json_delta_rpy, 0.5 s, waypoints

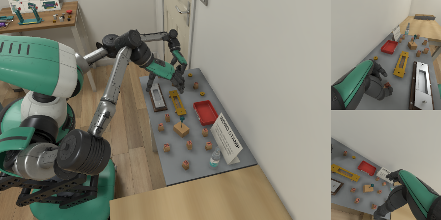R 568 -21 276, 0 0 -100, 100 0 0, 96, tips 15 -12 123, 21 106 124, 4 106 125, -13 107 122, -28 104 102. L 656 324 67, -39 -41 -83, -76 65 4, 19, tips 15 -23 124, 15 -72 126, 6 -43 74, -10 -40 66, -22 -39 60. Camera 520 -605 765, 6 69 -72, 99 -10 -1

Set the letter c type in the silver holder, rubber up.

{"right": {"position": {"x": -0.3, "y": 0.1, "z": 0.1}, "rotation": {"roll": 0.0, "pitch": -0.1, "yaw": 0.0}}, "left": {"position": {"x": -0.3, "y": -3.8, "z": -1.0}, "rotation": {"roll": 16.2, "pitch": -14.3, "yaw": -28.0}, "thumb": {"thumb_x": -0.2, "thumb_y": -0.1, "thumb_z": 0.0}, "index": {"index_x": -0.2, "index_y": -0.1, "index_z": -0.1}, "middle": {"middle_x": -0.7, "middle_y": -0.7, "middle_z": -0.4}, "ring": {"ring_x": -0.1, "ring_y": -0.1, "ring_z": -0.6}, "little": {"little_x": 0.2, "little_y": -0.1, "little_z": 0.0}}}
